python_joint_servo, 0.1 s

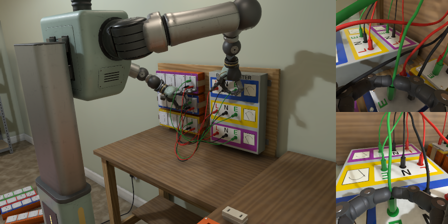R joints 102 39 -108 89 -62 5 50, 653 -194 320, 25 18 -95, -5 98 18, 0, tips 0 -11 128, 23 95 135, 0 7 130, -23 97 134. L joints 76 43 -106 82 -11 25 55, 649 76 231, 26 -82 -51, 1 53 -85, 0, tips 0 11 128, 23 -98 133, 0 -7 130, -23 -91 138. Torso joints 893. Base. Camera -456 -908 626, 67 69 -28, 70 -71 -6
right.servo_j([1.789, 0.685, -1.886, 1.562, -1.083, 0.083, 0.879])
right.gripper.move(0.000)
right.move_thumb(0.000, -0.011, 0.128)
right.move_index(0.023, 0.095, 0.135)
right.move_middle(0.000, 0.007, 0.130)
right.move_ring(-0.023, 0.097, 0.134)
left.servo_j([1.324, 0.752, -1.858, 1.426, -0.189, 0.430, 0.962])
left.gripper.move(0.000)
left.move_thumb(0.000, 0.011, 0.128)
left.move_index(0.023, -0.098, 0.133)
left.move_middle(0.000, -0.007, 0.130)
left.move_ring(-0.023, -0.091, 0.138)
torso.move(0.893)
base.move(0.000, 0.000, 0.000)

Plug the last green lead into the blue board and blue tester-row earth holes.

right.servo_j([1.789, 0.684, -1.886, 1.559, -1.084, 0.085, 0.878])
right.move_thumb(0.000, -0.002, 0.123)
right.move_index(0.023, 0.089, 0.139)
right.move_middle(0.000, -0.008, 0.121)
right.move_ring(-0.023, 0.091, 0.139)
left.servo_j([1.326, 0.753, -1.859, 1.428, -0.189, 0.426, 0.959])
left.move_thumb(0.000, -0.001, 0.120)
left.move_index(0.023, -0.091, 0.138)
left.move_middle(0.000, 0.011, 0.117)
left.move_ring(-0.023, -0.089, 0.139)
